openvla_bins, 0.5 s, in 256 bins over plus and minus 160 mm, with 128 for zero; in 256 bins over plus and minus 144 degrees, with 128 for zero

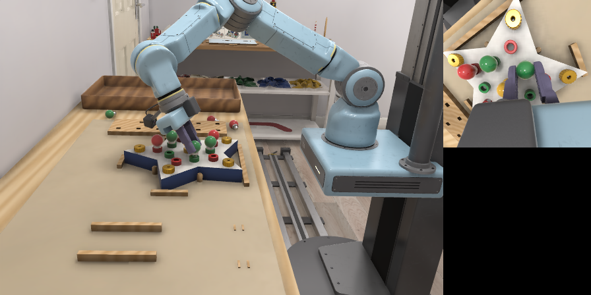R -59 -10 898, 44 87 20, -29 35 -89, 25. Base. Camera 1181, 3 -92 -38

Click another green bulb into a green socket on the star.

128 140 133 128 128 128 0 128 128 128
